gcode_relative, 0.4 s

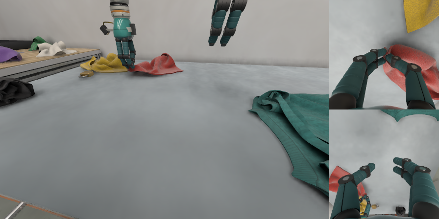R 492 -17 308, -1 1 -100, -100 -7 1, 40, tips 0 -29 145, 12 28 146, -12 28 146. L 607 275 205, 0 -1 -100, 100 7 0, 0, tips 0 12 144, 12 -2 146, -12 -2 145. Base. Head 14 35. Camera 185 22 317, 79 20 -58, 25 -97 0

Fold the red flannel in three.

T1 G91 G1 X0.0 Y0.0 Z0.0 A0.0 B0.0 C0.0 S40.3
T2 G91 G1 X-42.1 Y-21.9 Z-0.6
